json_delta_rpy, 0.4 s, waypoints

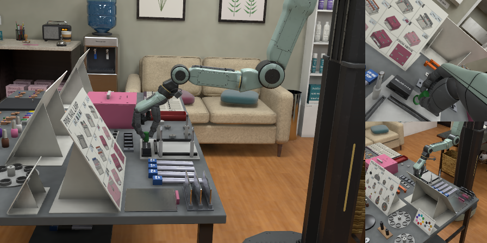R 654 -2 69, 0 0 -100, 100 0 0, 10, tips 19 41 148, 31 71 150, 8 70 149, -13 52 68. Base. Camera 677 1608 577, -10 -96 -27, -100 9 4

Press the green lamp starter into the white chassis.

{"arm": {"position": {"x": 0.5, "y": 0.4, "z": -7.9}, "rotation": {"roll": 0.3, "pitch": -0.2, "yaw": -0.2}, "grip": 0.00, "thumb": {"thumb_x": 3.0, "thumb_y": 19.0, "thumb_z": -6.0}, "index": {"index_x": -3.0, "index_y": -12.0, "index_z": -4.0}, "middle": {"middle_x": 0.0, "middle_y": -8.0, "middle_z": -3.0}, "ring": {"ring_x": -1.0, "ring_y": 0.0, "ring_z": -1.0}}}
